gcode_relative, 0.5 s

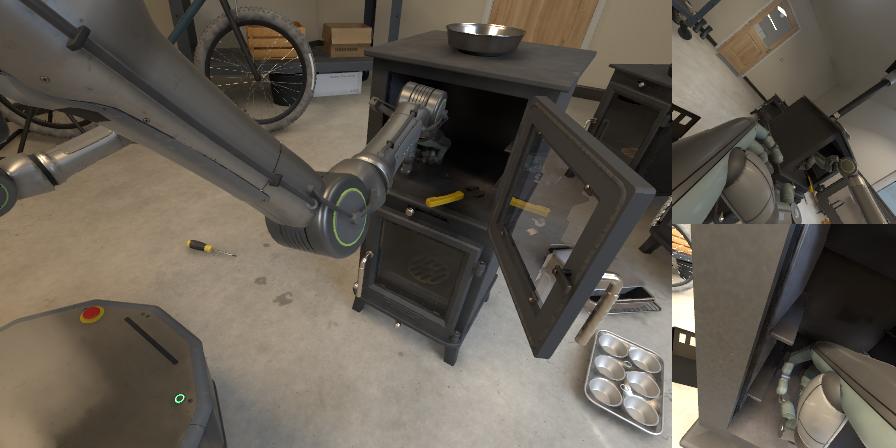R 810 -264 509, 9 21 -97, 100 -2 9, 0, tips 13 42 129, 30 63 129, 8 53 83, -12 49 74, -26 48 67. L 580 72 603, 0 -100 0, -100 0 1, 19, tips 20 -30 128, 20 -82 130, 7 -51 88, -12 -48 78, -26 -47 71. Camera 56 -580 921, 66 46 -59, 59 -81 3

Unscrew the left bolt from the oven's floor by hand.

T1 G91 G1 X0.3 Y-0.5 Z-0.3 A0.0 B0.0 C0.0 S7.4
T1 M100 (thumb) 5.4 -11.2 1.7
T1 M100 (index) -5.2 11.1 1.6
T2 G91 G1 X0.4 Y-0.6 Z-0.1 A0.0 B0.0 C0.0 S19.6
